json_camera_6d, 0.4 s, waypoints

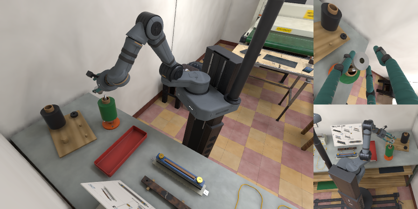R -335 -109 909, -60 4 80, -37 -90 -24, 63. Base. Camera 847, 3 -75 -66
{"arm": {"position": [-0.335, -0.109, 0.909], "rotation": [-0.710, 0.441, -0.549, -0.375, -0.897, -0.235], "gripper": 0.063}, "base": [0.000, 0.000, 0.000]}

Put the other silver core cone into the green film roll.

{"arm": {"position": [-0.313, -0.096, 0.925], "rotation": [-0.717, 0.443, -0.539, -0.377, -0.896, -0.235], "gripper": 0.024}, "base": [0.000, 0.000, 0.000]}
